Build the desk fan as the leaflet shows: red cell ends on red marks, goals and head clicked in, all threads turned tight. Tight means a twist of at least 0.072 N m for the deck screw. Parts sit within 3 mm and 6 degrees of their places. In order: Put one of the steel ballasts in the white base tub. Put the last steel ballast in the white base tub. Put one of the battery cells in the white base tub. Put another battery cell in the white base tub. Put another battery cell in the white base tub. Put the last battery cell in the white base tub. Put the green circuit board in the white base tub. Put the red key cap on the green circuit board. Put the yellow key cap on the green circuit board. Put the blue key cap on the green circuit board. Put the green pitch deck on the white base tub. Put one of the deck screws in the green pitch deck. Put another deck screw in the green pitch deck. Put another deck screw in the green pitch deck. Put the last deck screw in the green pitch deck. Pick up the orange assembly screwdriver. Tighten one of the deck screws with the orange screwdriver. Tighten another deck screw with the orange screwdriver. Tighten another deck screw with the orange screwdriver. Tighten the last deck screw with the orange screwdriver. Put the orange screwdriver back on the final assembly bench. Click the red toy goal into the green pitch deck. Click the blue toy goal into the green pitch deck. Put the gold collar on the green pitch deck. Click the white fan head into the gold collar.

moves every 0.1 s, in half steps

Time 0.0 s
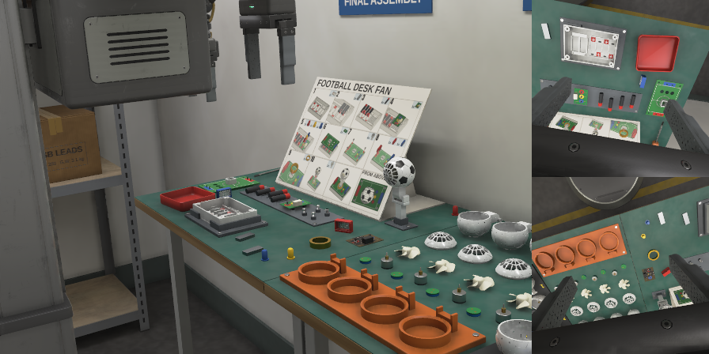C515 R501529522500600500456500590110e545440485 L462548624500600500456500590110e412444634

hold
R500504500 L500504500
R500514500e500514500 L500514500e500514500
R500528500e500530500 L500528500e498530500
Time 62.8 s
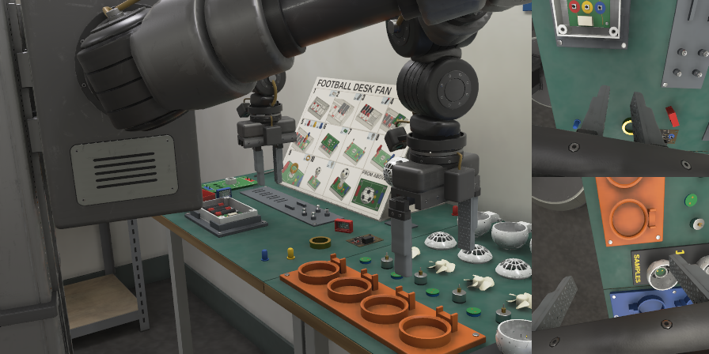C515 R548580445500600500581500558110e555487393 L499589582500600500595500530026e470497633

B500500445
B500500459
B500500477
R499498504
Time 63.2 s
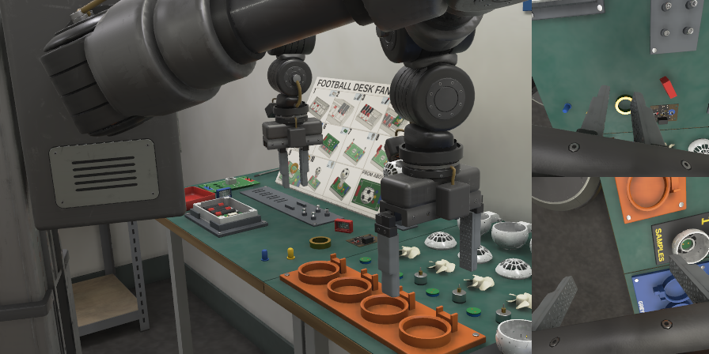C515 R544580433500600500587500549110e543488378 L510589575500600501598500520026e490497627

L498500504
R501498504
hold
L500500498
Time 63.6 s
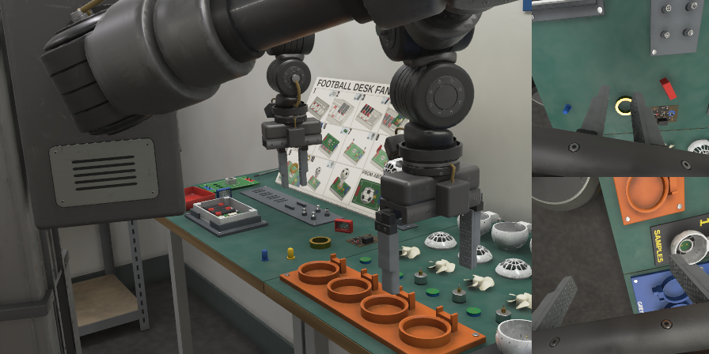C515 R544580434500600500587500550110e544487379 L509589575500600500598500520026e489497627

hold
hold
hold
L513502496500500500497
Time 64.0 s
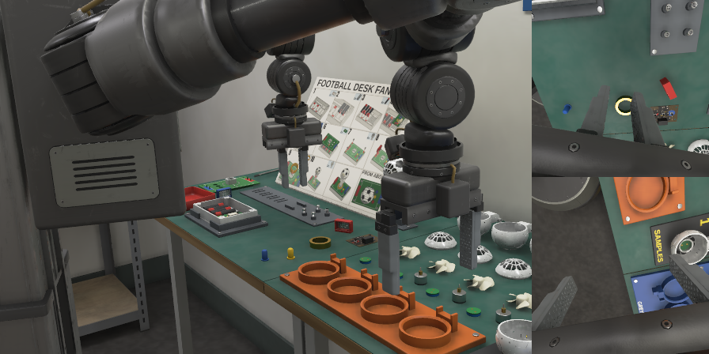C515 R544580434500600500587500550110e544487379 L509589575500600500598500520026e489497627

L532504490
L561510484504504501500
L584514477508506501500
L603516471512512502500e595490422
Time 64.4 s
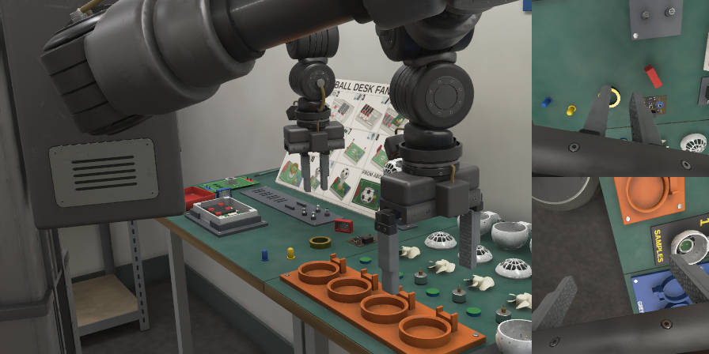C515 R544580434500600500587500550110e544487379 L522591572499600504598500518023e498498621

L615518470516516502500e601474402
L619518471520518503500e601480388
L619516471520518501500e589496390
L617516471520518499500e579508391
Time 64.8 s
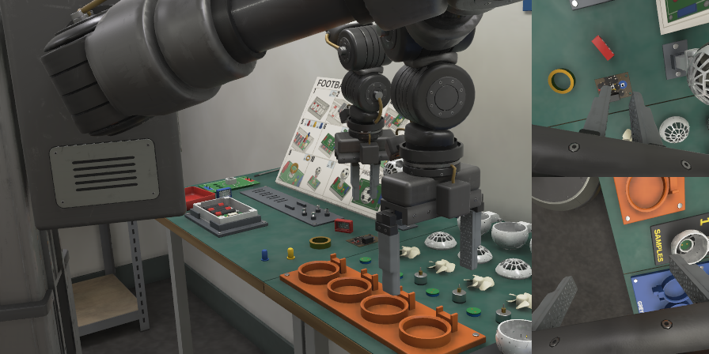C515 R544580434500600500587500550110e544487379 L546594565498599517600501505023e518495601

L618516473520518499500e571514386
L621516481522518499500e561518387
L622512496522520499500e551520390
L618506521521520497500e536518410
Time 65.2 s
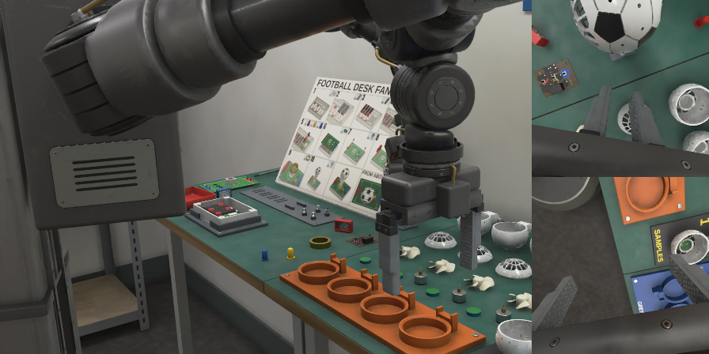C515 R544580434500600500587500550110e544487379 L570598562501595531600501492023e530498578

L615496549521518495500e525520429
L597490579521518495500e515526460
L580488599521518495500e508526483
L565500607519518496500
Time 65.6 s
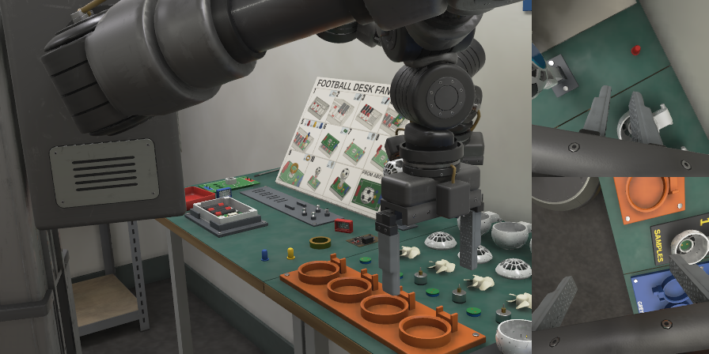C515 R544580434500600500587500550110e544487379 L589596577508590543598500480023e534503568

L551516603517516496500e500544512
L534536583513510496500e499560520
L516550563508506497500e495566522
L503546539e496550516
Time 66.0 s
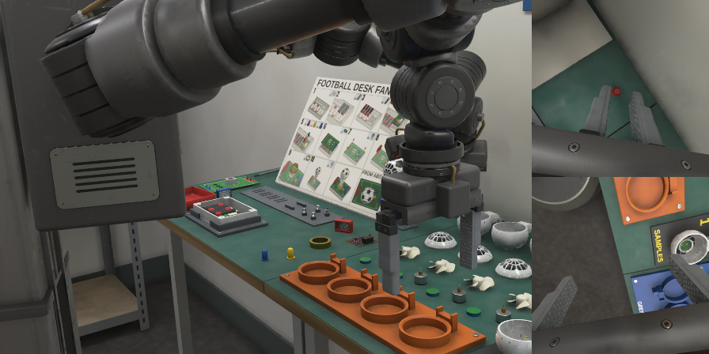C515 R544580434500600500587500550110e543488379 L595604592513587548596501474023e534514570

L497532522e494532513
hold
L498508502
L500500500
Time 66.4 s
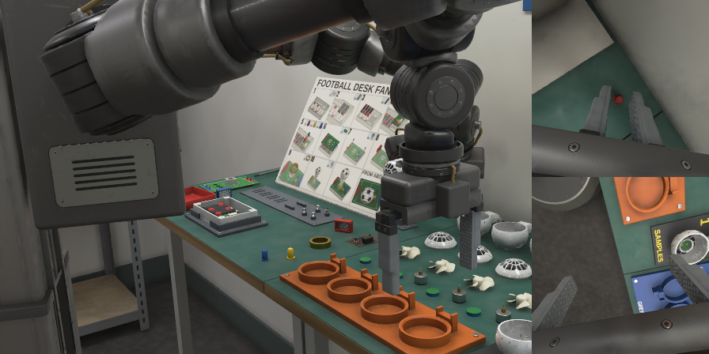C515 R544580434500600500587500550110e544487379 L595606594513587548596500474023e534518571

hold
hold
L500510500
L502520498
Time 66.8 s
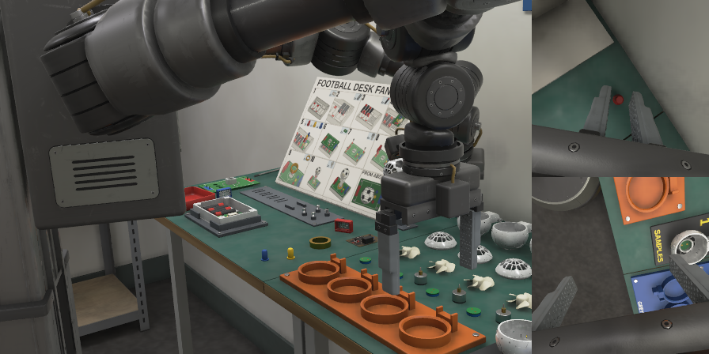C515 R544580434500600500587500550110e544487379 L595608594513587548596500474023e534518571

L502524498
L502520500e496526499
L500512502e495520505
L498506502500500500485e498510504
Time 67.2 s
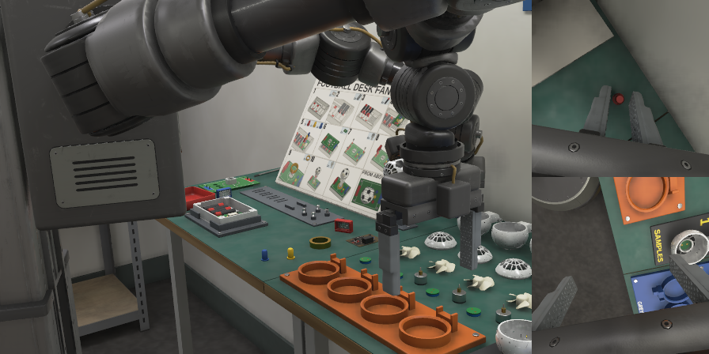C515 R544580434500600500587500550110e544487379 L595611594513587548596500474023e533523570

Le500496498
hold
hold
L500498498
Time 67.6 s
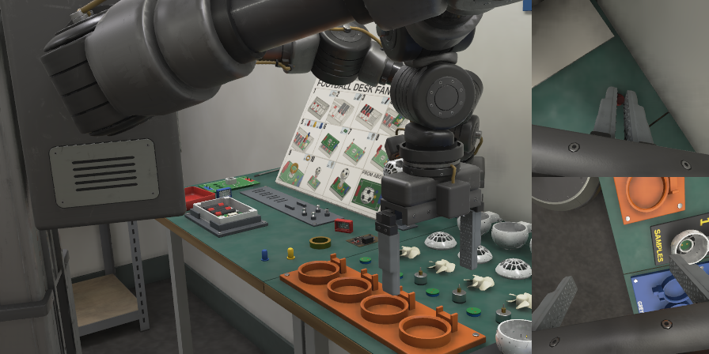C515 R544580434500600500587500550110e544487379 L595611594513586549596500473010e533523570

L500486498
L499468494498498500500
L496442483500494500500
L492422471500488500500
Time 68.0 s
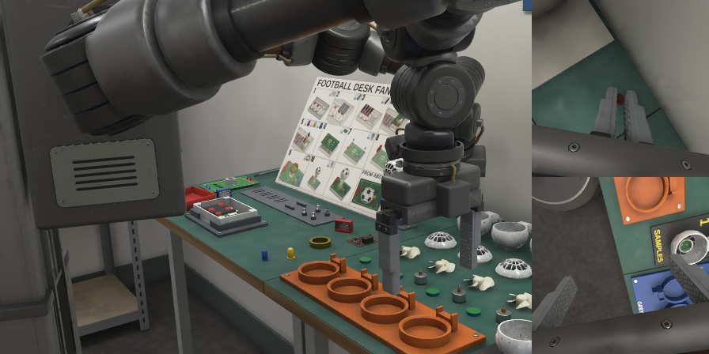C515 R544580434500600500587500550110e544487379 L595603592512587549597500476010e534518571

L484410456500480500500
L472408448500468500500
L459414442500458500500
L445424438500450500500
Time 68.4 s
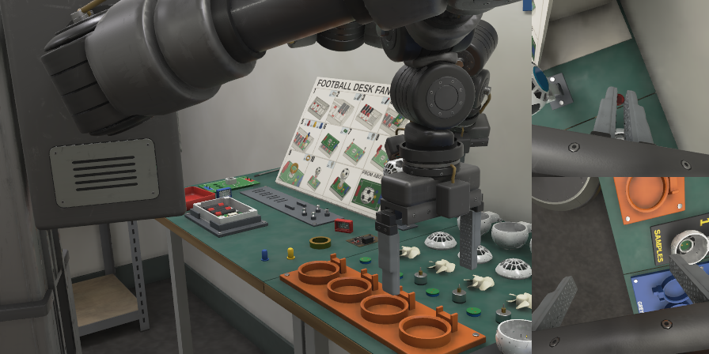C515 R544580434500600500587500550110e544487379 L588586581501587550600499499010e535507566

L433432439500446502500
L421438437500444502500
L410450446500446502500
L402460459500446502500e480426495
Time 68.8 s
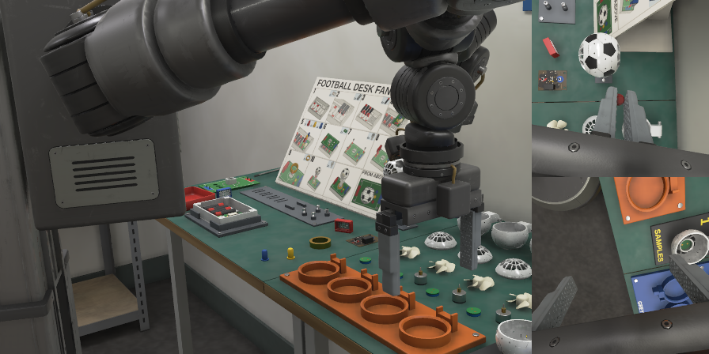C515 R544580434500600500587500550110e544487379 L573574569483587547594499535010e534490557

L392476478500444502500e475430519
L388490494500446502500e473438539
L386506509500446502500e472454557
L386514522498444502500e471474581
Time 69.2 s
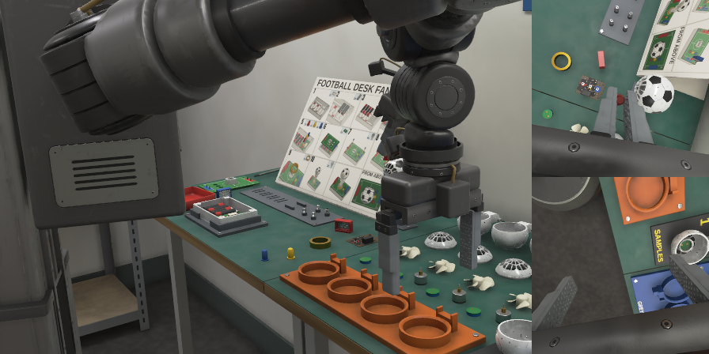C515 R544580434500600500587500550110e544487379 L551573569467587538575499566010e529477563

L387522530498444502500e469494603
L393524533498446502500e463508614
L395526535500446500500e457516615
L395524533500444500500e449522616
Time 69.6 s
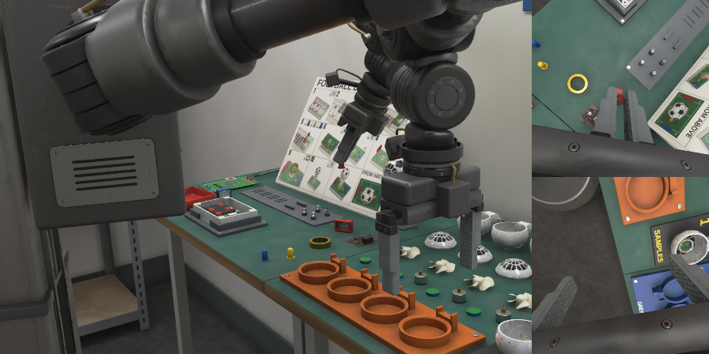C515 R544580434500600500587500550110e544487379 L529577576456587523545499589010e522478585

L395524531498446502500e438524617
L395524531498446502500e431528614
L397524533500446502500e418536616
L399524531500446500500
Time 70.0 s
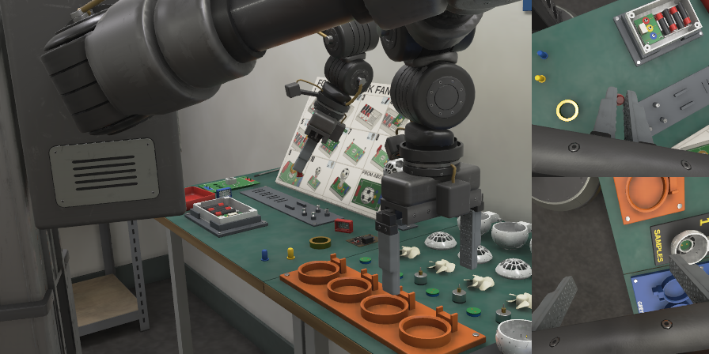C515 R544580434500600500587500550110e544487379 L509582582451587505509500600010e508483608

L399524531500446500500
L399524531500446500500
L399524531498448502500
L401526532498450500500
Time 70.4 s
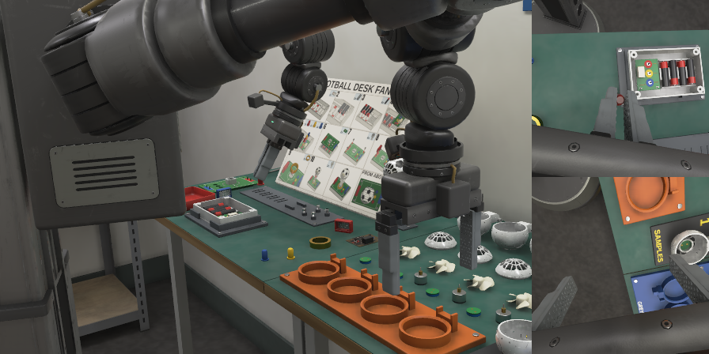C515 R544580434500600500587500550110e544487379 L489587588452587486472500596010e485492628

L403532532500456500500
L407540530500464500500
L424548526500476502500e399566529
L447552519500488502500e435560518
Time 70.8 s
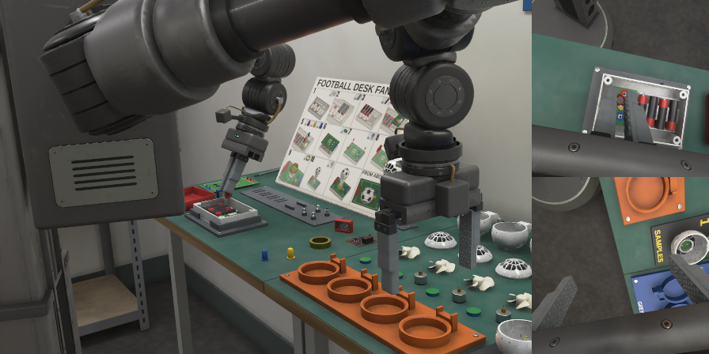C515 R544580434500600500587500550110e544487379 L472596594457587475451501587010e459504639

L472546513502496500500
L491534505
L500516500
L500506498500500500500
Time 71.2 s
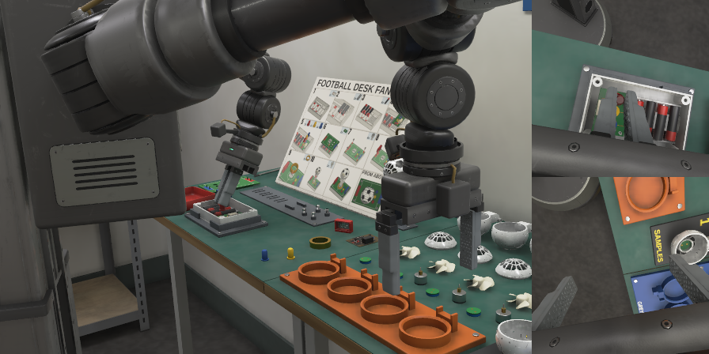C515 R544580434500600500587500550110e544487379 L470602595457587475451500587010e456510640

hold
hold
hold
L500506500
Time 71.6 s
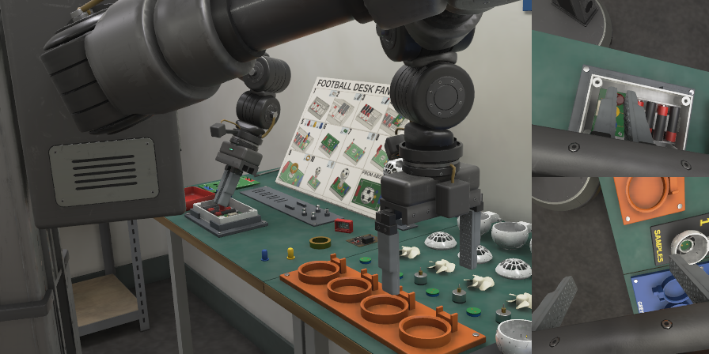C515 R544580434500600500587500550110e544487379 L469602595457587475450500587010e456510640

L500514500e504510499
L500520500e504516501
L500520500e504514499
L500512500500500500500e504506499
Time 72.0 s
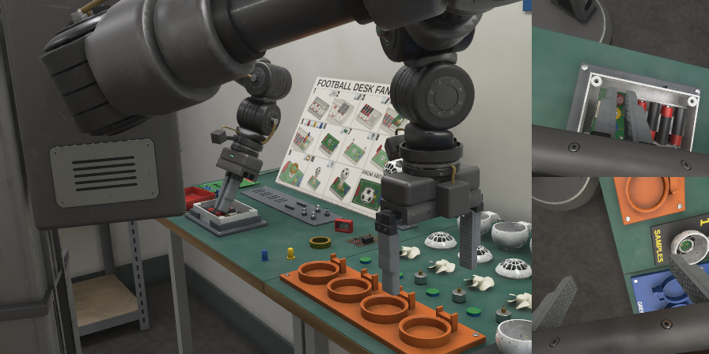C515 R544580434500600500587500550110e544487379 L469606595457587475450500587010e457512640

Le502502500
hold
hold
hold
L500500500500500500506
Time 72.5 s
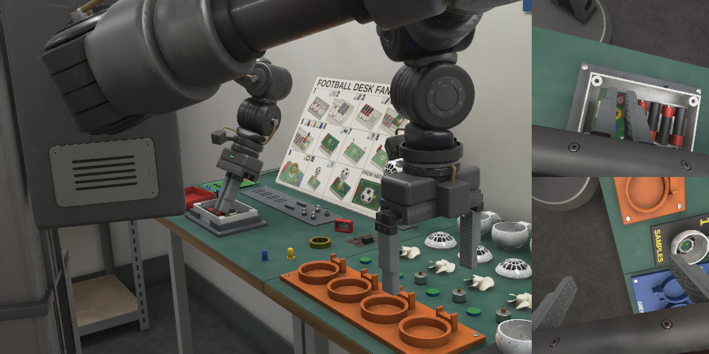C515 R544580434500600500587500550110e544487379 L469606595457587475450500587010e457512640

hold
hold
hold
L500494500
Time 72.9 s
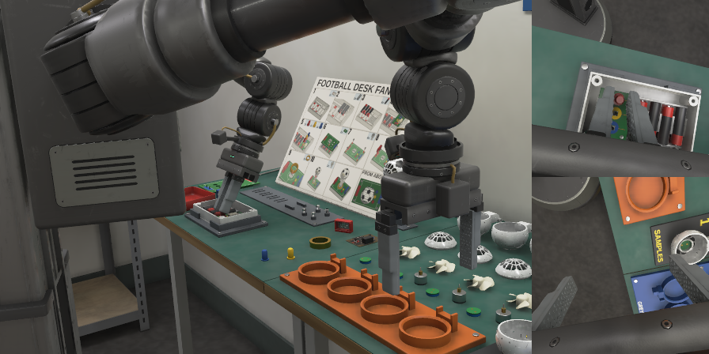C515 R544580434500600500587500550110e544487379 L469606595457587475450500587016e457512640

L498484500
L500468500
L500450500
L500438498
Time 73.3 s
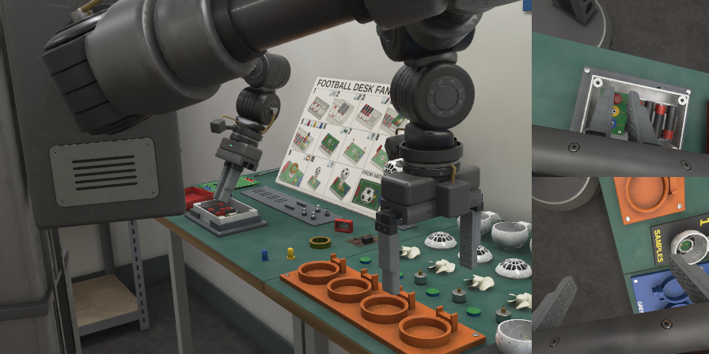C515 R544580434500600500587500550110e544487379 L469598595457587475450500587016e454511640

L500436498e482472502
L500446500e490464501
L500460500e496464499
L498476500e501480496
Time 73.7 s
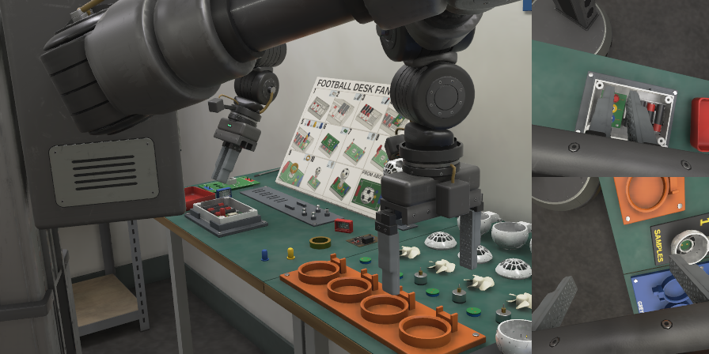C515 R544580434500600500587500550110e544487379 L469588595457587475450500587016e451505640

Le502488498
hold
hold
hold
hold
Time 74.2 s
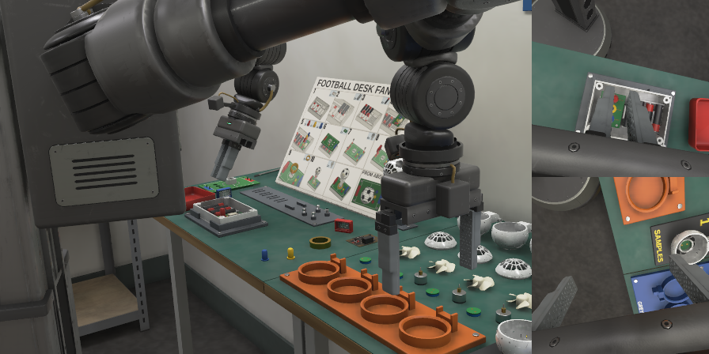C515 R544580434500600500587500550110e544487379 L469588595457587475450500587016e451504640

B500500496
B500500488
B500500478
L502498498 B500500470
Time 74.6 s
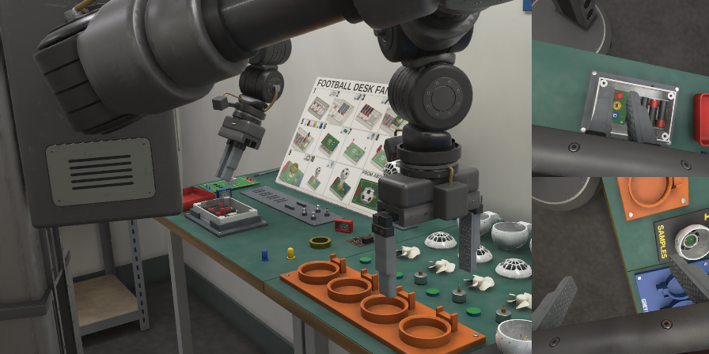C515 R542580431500600500588500547110e541487375 L473588594456587476453500588016e456504640

R501500496 B500500462
B500500454
R498500498 B500500446
B500500440
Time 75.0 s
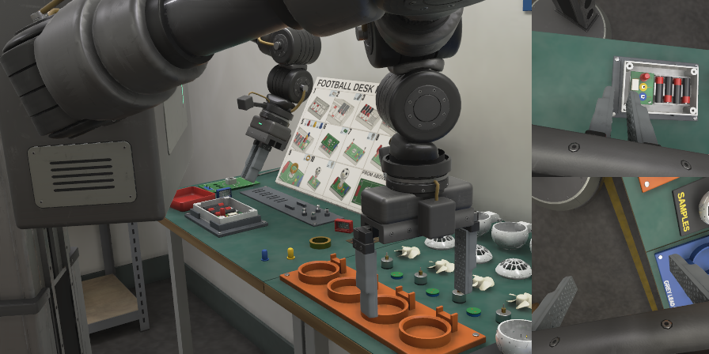C515 R535580417500600500594500535110e526487362 L487588588453587482465500594016e477503635

L500500498 B500500434
B500500429
B500500424
B500500420
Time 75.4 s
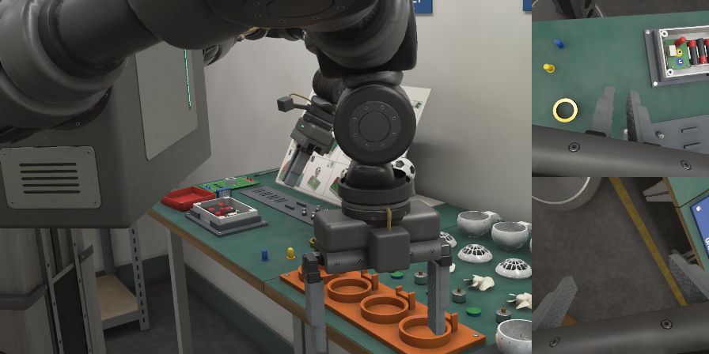C515 R521580398500600500599500515110e501487346 L509588575451587492485500599016e508503623

R498500498 B500500418
L500500500 B500500416
B500500414
B500500414
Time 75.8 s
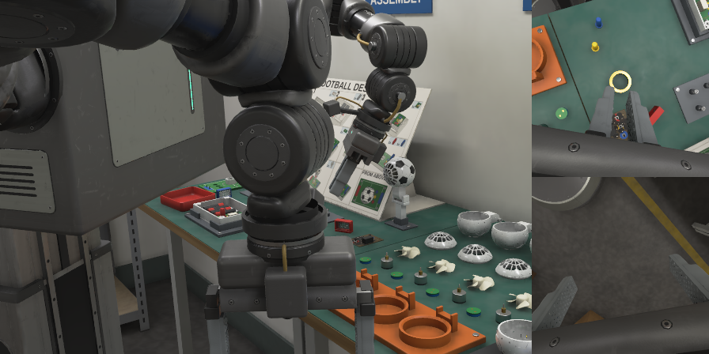C515 R498580379500600500600500491110e466487334 L530588554450587504509500600016e541503601

B500500415
B500500416
B500500419
B500500423
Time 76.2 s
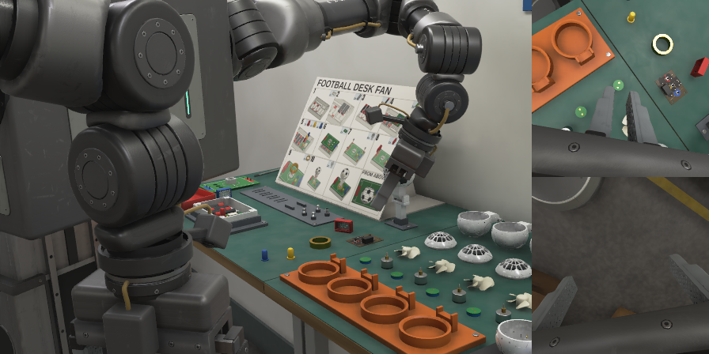C515 R475580368500600500595500470110e430487330 L543588532452587515530500595016e567503572

B500500428
B500500433
B500500438
B500500445
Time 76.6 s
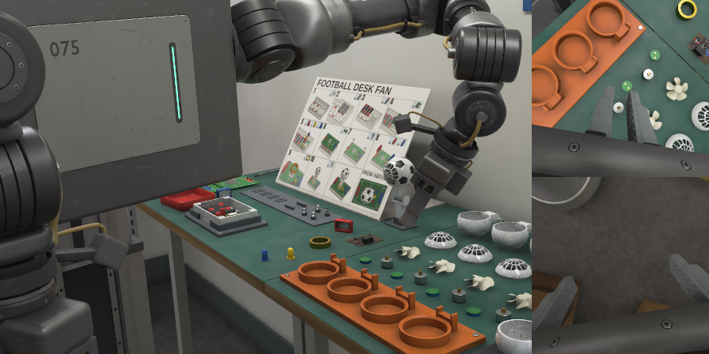C515 R449580361500600500586500449110e400487334 L552588506457587525551500586016e583503543

R502500500 B500500452
B500500460
L500500502 B500500467
B500500476
